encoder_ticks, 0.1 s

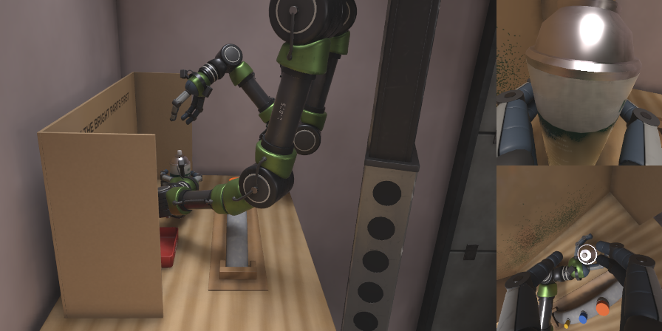R joints -8 2 136 41 -90 121, 507 -79 294, 47 15 -87, -18 -95 -26, 49, tips 0 -34 145, 12 33 146, -12 33 147. L joints -13 5 68 90 -82 -15, 524 -92 93, 56 -83 -6, -83 -56 0, 68, tips 0 43 145, 12 -42 147, -12 -42 147. Torso joints 732. Base. Camera -62 1057 609, 27 -90 -35, -95 -30 4
1961,2076,3592,2516,1029,3424,49,0,-34,145,12,33,146,-12,33,147,1898,2104,2823,3067,1111,1882,68,0,43,145,12,-42,147,-12,-42,147,732,0,0,2048

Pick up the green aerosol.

1961,2076,3592,2516,1029,3424,50,0,-34,145,12,33,146,-12,33,147,1898,2105,2823,3066,1111,1884,59,0,38,145,12,-37,147,-12,-37,147,732,0,0,2048
